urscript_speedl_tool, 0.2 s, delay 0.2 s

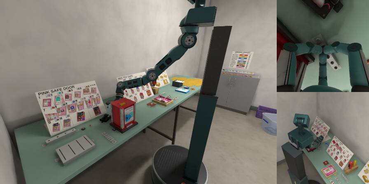R -152 549 913, 0 100 1, 22 -1 98, 4, tips 0 -10 135, 9 5 135, -9 5 135. Base. Camera 559, 0 35 94, 100 -1 0

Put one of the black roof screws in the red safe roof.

speedl(in_tool([0.000, 0.000, -0.032, 0.00, 0.00, 0.00]), a=5)
rq_move(255)
set_thumb([0.000, 0.000, 0.000])
set_index([0.000, 0.000, 0.000])
set_middle([0.000, 0.000, 0.000])
set_base([0.000, 0.000, 0.00])
